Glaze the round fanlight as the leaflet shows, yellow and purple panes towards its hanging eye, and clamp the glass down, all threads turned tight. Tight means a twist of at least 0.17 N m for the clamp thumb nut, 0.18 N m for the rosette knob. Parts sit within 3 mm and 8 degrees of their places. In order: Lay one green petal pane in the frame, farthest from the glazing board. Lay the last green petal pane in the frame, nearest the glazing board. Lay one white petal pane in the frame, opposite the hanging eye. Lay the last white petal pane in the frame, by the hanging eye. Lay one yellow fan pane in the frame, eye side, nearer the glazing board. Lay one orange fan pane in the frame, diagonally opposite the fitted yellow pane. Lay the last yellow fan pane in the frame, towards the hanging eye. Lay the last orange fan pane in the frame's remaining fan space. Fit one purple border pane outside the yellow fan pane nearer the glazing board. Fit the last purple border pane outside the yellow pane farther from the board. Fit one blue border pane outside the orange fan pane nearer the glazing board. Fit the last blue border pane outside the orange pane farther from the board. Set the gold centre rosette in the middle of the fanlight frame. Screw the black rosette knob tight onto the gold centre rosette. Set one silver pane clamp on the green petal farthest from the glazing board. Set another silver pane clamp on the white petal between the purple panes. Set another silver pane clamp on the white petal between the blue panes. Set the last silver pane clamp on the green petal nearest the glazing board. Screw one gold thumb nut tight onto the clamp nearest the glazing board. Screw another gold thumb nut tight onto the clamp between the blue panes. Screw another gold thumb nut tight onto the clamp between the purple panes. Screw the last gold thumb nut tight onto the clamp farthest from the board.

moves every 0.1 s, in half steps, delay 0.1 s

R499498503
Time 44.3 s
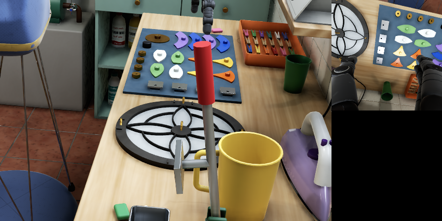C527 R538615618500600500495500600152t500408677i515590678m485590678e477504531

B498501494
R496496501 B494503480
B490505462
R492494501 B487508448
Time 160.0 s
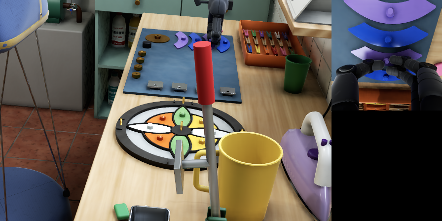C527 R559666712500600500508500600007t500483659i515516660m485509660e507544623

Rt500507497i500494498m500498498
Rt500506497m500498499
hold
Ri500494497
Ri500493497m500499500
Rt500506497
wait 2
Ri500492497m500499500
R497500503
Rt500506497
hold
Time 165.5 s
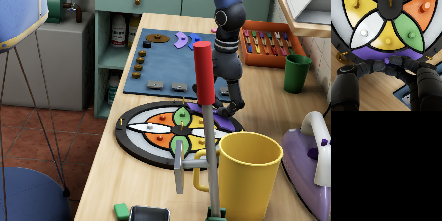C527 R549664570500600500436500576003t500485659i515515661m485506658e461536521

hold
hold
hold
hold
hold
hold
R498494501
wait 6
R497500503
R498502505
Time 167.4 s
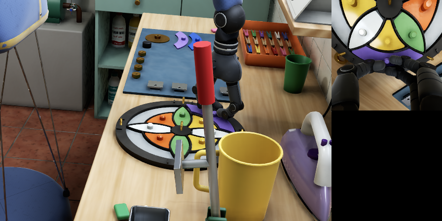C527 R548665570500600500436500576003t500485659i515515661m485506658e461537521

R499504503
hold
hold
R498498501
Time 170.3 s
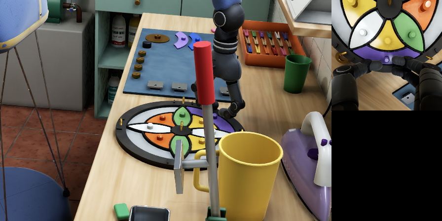C527 R548663570501600501436500576021t500478658i515521660m485522660e460536520

R493460562498510501500e519480527
R492472594500514500500e531488534
R486482616501518502500e540496541
R487490627501520502500e548500548
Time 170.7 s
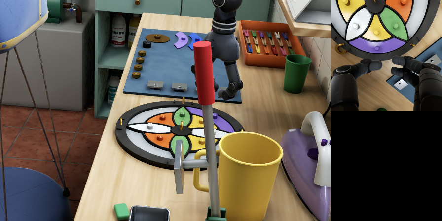C527 R547655582501600500440501580020t500478658i515521660m485521660e462531525

R487490627500518500500e550502552
R485488627500518500500e549500555
R485488627500520500500e551502558
R485488627501520502500e550504563
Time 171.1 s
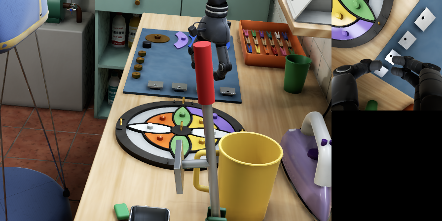C527 R545653608501600500452501588020t500478658i515521660m485521660e472530536

R486488625503518501500e549506565
R487492627502518499500e549508570
R487494627500518500500e550506576
R485498627500518500500e550510581
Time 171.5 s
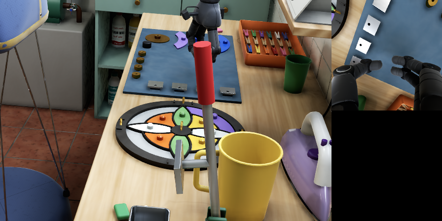C527 R542651635500600500465500594020t500478658i515521660m485521660e483530551

R487502627500518500500e549514583
R485506627502520499500e547520584
R486506625502520499500e543520586
R484506626502518499500e537506597
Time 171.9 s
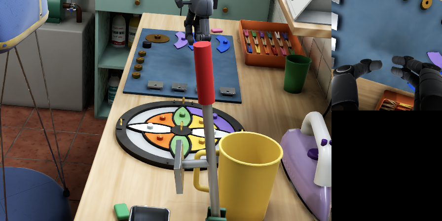C527 R539652662500600499479501598020t500478658i515521660m485521660e493531570

R484506626500518500500e530486609
R485506627500518500500e526492611
R486506625502518499500e526514602
R488508619502518499500e523524595
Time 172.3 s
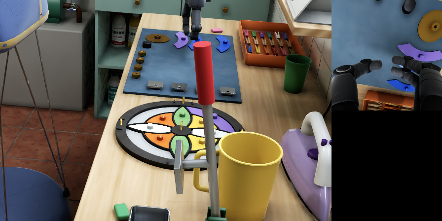C527 R536654688500600499493501600020t500478658i515521660m485521660e500530594

R488510609502518499500e521526589
R490520584502512499500e516530570
R492524556502508499500
R495524528
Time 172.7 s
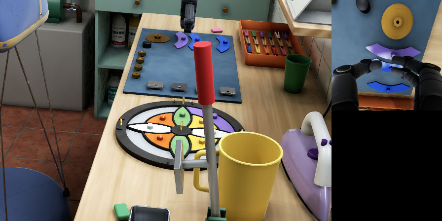C527 R534657711500600500505500600020t500478658i515521660m485521660e504535613

R497516508
R498508501
hold
R498498501
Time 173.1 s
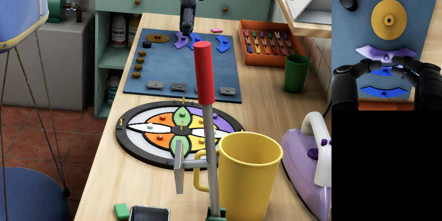C527 R534661714500600500507500600020t500478658i515521660m485521660e505538616

hold
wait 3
R498500501
hold
hold
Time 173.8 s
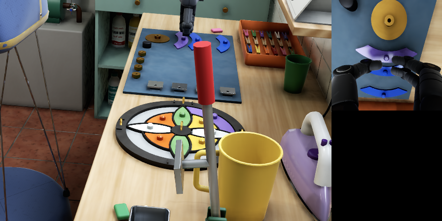C527 R534661714500600500506500600020t500478658i515521660m485521660e505538616

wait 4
R500502500
R500506500500502500500
R498514501
R498518501
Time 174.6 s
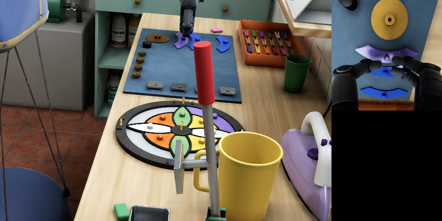C527 R534662714500600500507500600020t500478658i515521660m485521660e506539616

R498518501
R498514501
R498510501
R499504503
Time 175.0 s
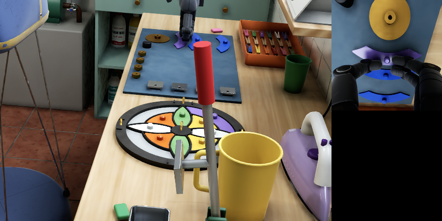C527 R534666714500600500507500600020t500478658i515521660m485521660e506542616

hold
Rt500504500i500496500m500496500
R498498501t500505500i500495500m500495500
Ri500495500m500495500
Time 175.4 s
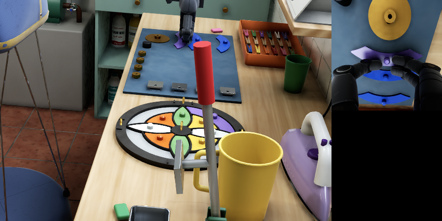C527 R534667714500600500507500600019t500479658i515520660m485520660e506542616

Rt500503500i500495500m500495500
Rt500503501i500495500m500495500
Rt500503500i500499500m500495500
Rt500498500m500495500
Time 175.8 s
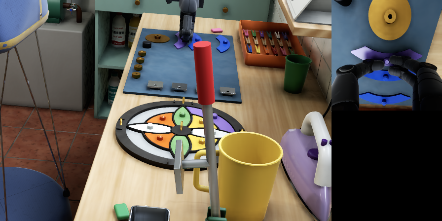C527 R534667714500600500507500600009t500483659i515515661m485514660e506542616

Ri500501499m500495499
Rt500500499i500498499m500500499
Rt500504499i500496499m500499499
Rt500506498i500495498m500499499
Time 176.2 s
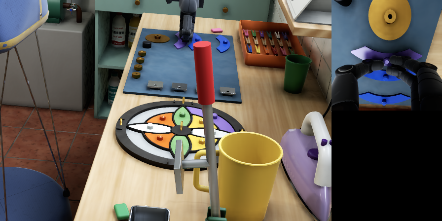C527 R534667714500600500507500600007t500482658i515515660m485510659e506542616

Rt500503499i500497499m500499500
Rt500503499
hold
Ri500496498
Rt500503498
Rt500504498m500499499
Ri500495498
R498496501
R499492503
R499480503m500499500
R497468499498502501500t500504498
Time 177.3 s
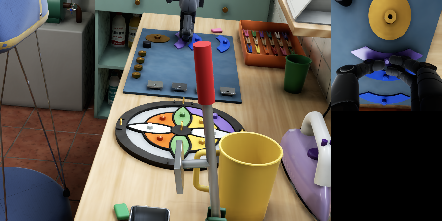C527 R534666714500600500507500600005t500484659i515515661m485508659e506542616

R499456487e491470491
R499452474500504500500t500505498i500494497m500499500
R502458442500508500500t500505497i500493497
R503472411500510500500t500506497m500498500
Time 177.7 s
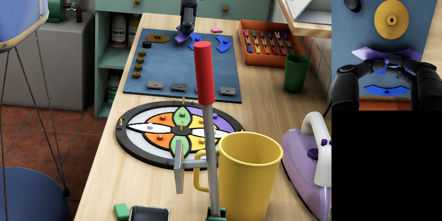C527 R534658711500600500509500600004t500484659i515515661m485507658e505536613

R506484387500512500500i500492496m500498499e482490398
R505490379500514500500t500507496e476490394
R506490377498516501500i500491496e473494392
R506490377498516501500e469498393
